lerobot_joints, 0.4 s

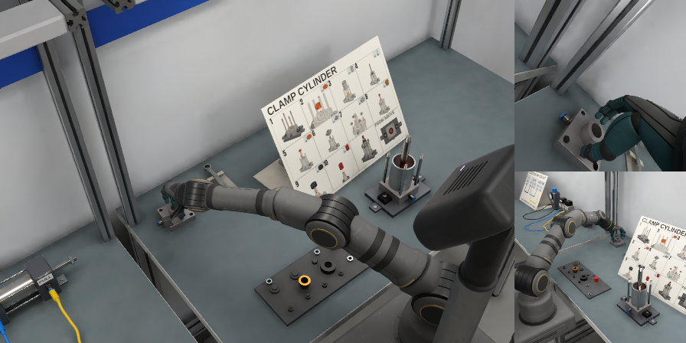R joints -30 56 -4 52 -37 36 57, 674 258 37, 17 -1 -99, 98 -8 17, 46, tips 12 10 105, 20 69 105, 5 68 105. Torso joints 511. Base. Camera -277 667 1220, 56 -39 -72, -60 -80 -3
{"j1.pos": -30.0, "j2.pos": 56.1, "j3.pos": -3.9, "j4.pos": 52.3, "j5.pos": -36.8, "j6.pos": 36.3, "j7.pos": 57.0, "grip.pos": 57, "thumb_x.pos": 12.3, "thumb_y.pos": 9.8, "thumb_z.pos": 105.0, "index_x.pos": 20.5, "index_y.pos": 68.6, "index_z.pos": 105.5, "middle_x.pos": 5.3, "middle_y.pos": 68.4, "middle_z.pos": 105.1, "t1.pos": 510.9, "forward.pos": 0.0, "left.pos": 0.0, "turn_left.pos": 0.0}

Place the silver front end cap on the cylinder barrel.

{"j1.pos": -30.1, "j2.pos": 56.1, "j3.pos": -3.9, "j4.pos": 52.4, "j5.pos": -36.8, "j6.pos": 36.2, "j7.pos": 57.1, "grip.pos": 45, "thumb_x.pos": 12.3, "thumb_y.pos": 14.8, "thumb_z.pos": 105.0, "index_x.pos": 20.5, "index_y.pos": 63.6, "index_z.pos": 105.5, "middle_x.pos": 5.3, "middle_y.pos": 63.4, "middle_z.pos": 105.1, "t1.pos": 510.9, "forward.pos": 0.0, "left.pos": 0.0, "turn_left.pos": 0.0}
